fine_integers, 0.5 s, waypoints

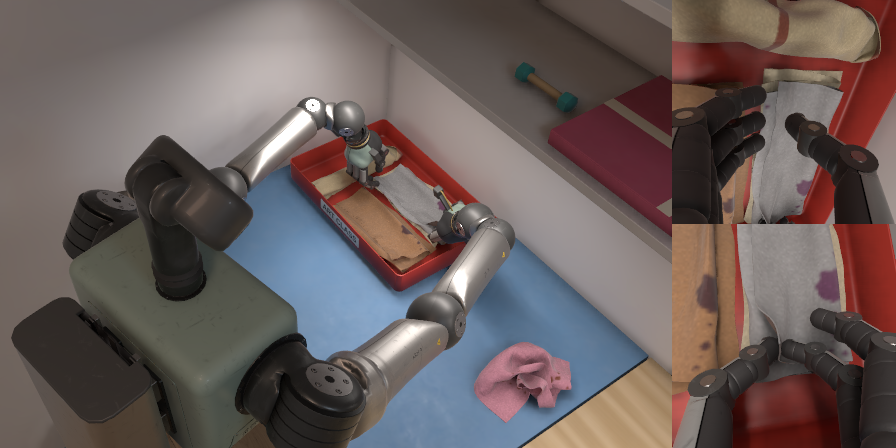R 781 51 46, 37 54 -75, 93 -22 30, 0, tips 0 -12 146, 23 30 147, 0 5 143, -23 30 147. L 795 275 72, 41 -4 -91, 91 -8 41, 15, tips 0 10 145, 23 -23 147, 0 -23 146, -23 -23 147. Base. Camera -284 -606 1349, 50 47 -73, 69 -73 1
78075,5060,4623,-20940,-18443,-10112,0,0,-1177,14568,2303,2955,14693,0,457,14266,-2303,2972,14699,79524,27484,7244,20643,18872,4076,1539,0,1014,14525,2303,-2288,14655,0,-2295,14648,-2303,-2304,14662,0,0,0

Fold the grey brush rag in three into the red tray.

78092,5040,4616,-20941,-18439,-10113,0,0,-741,14373,2303,2960,14687,0,-333,13873,-2303,3049,14755,78970,27593,9294,20669,18882,4059,1480,0,1000,14528,2303,-2243,14648,0,-2278,14680,-2303,-2315,14656,-3,-4,1
